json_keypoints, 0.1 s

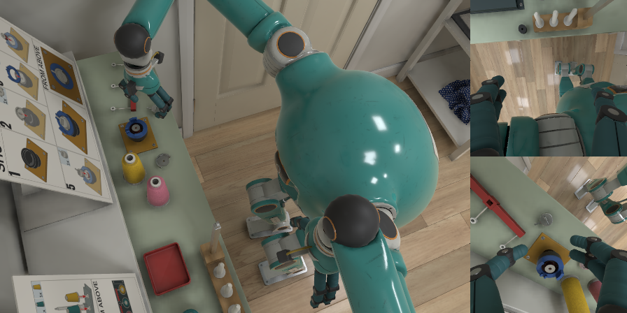R 443 -253 71, -4 3 -100, -73 68 5, 60, tips 0 -39 139, 12 38 139, -12 38 139. L 220 247 233, 0 0 -100, 0 -100 0, 126, tips 0 75 145, 12 -74 147, -12 -74 147. Base. Camera 462 362 989, -20 -41 -89, -96 26 9
{"right": {"points": [447.0, -256.5, 191.0, 472.1, -280.3, 69.2, 413.2, -225.8, 72.9], "thumb": [0.0, -39.2, 138.6], "index": [11.5, 38.3, 139.4], "middle": [-11.5, 38.2, 139.0]}, "left": {"points": [219.9, 247.2, 353.0, 219.7, 174.0, 233.1, 219.8, 320.1, 232.9], "thumb": [0.0, 75.1, 145.4], "index": [11.5, -74.0, 146.6], "middle": [-11.5, -74.0, 146.6]}, "base": [0.0, 0.0, 0.000]}

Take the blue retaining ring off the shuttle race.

{"right": {"points": [454.4, -247.8, 192.1, 476.2, -276.3, 70.7, 426.0, -213.2, 73.7], "thumb": [0.0, -39.0, 137.9], "index": [11.5, 38.5, 139.4], "middle": [-11.5, 38.0, 138.8]}, "base": [-0.1, -0.2, 0.000]}
